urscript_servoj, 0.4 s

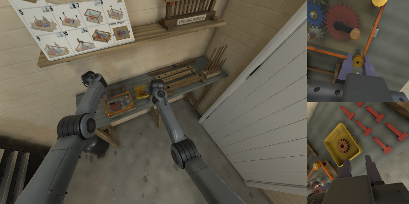R joints 47 -19 -9 53 8 -72 24, 728 26 98, 45 22 -87, -17 -93 -32, 35. L joints 69 5 6 17 51 -85 153, 686 373 76, 0 -1 -100, -52 85 0, 26. Torso joints 667. Base. Head 0 56. Camera 231 0 708, 56 0 -83, 0 -100 0
servoj([0.8179, -0.3370, -0.1613, 0.9194, 0.1474, -1.2606, 0.4230]) # right
rq_move(160) # right
servoj([1.2098, 0.0863, 0.1097, 0.3025, 0.8958, -1.4858, 2.6741]) # left
rq_move(185) # left
set_torso([0.667])
set_base([0.000, 0.000, 0.0000])
set_head([-0.0015, 0.9780])

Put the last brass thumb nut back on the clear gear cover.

servoj([1.1804, 0.0835, 0.1112, 0.3377, 0.8874, -1.4824, 2.5549]) # left
rq_move(214) # left
set_base([0.000, 0.000, -0.0001])
